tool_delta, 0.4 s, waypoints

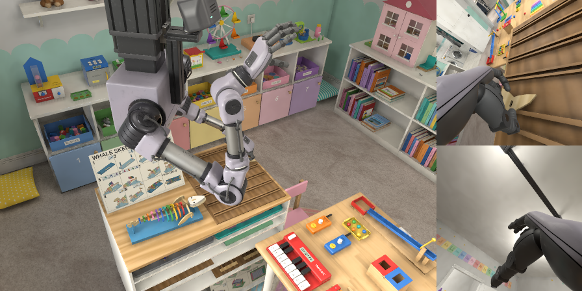R 205 423 959, 94 -4 33, -3 -100 -2, 96, tips 15 -12 123, 26 105 124, 5 106 125, -16 106 122, -40 102 103. L 177 1351 1535, -3 98 17, -90 -11 43, 24, tips 15 -20 108, 23 -73 109, 5 -43 75, -11 -39 66, -27 -38 60. Base. Camera 1388, 1 64 77, 100 -2 0

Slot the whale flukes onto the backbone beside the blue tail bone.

R500500500t500500500i500500500r500500500 L504501529499500499501t500500500i500500500m500500500r500500500l500500500 B500500500
